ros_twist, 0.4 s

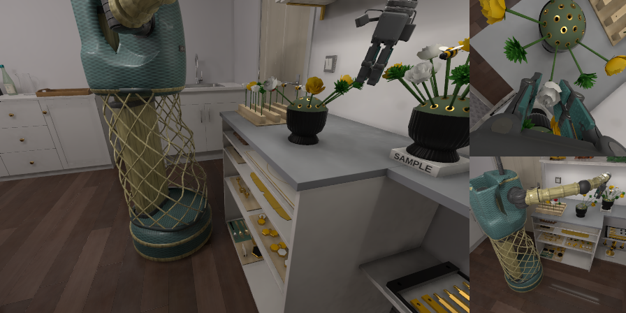R 955 -378 1113, -14 18 -97, 43 90 10, 33. Base. Camera 734 -1091 1146, -22 89 -40, 97 23 -1

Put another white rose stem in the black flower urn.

twist: {linear: {x: -0.032, y: 0.021, z: -0.054}, angular: {x: 0.02, y: 0.02, z: 0.00}}
gripper: {position: 0.032}
cmd_vel: {linear: {x: 0.000, y: 0.000}, angular: {z: 0.000}}
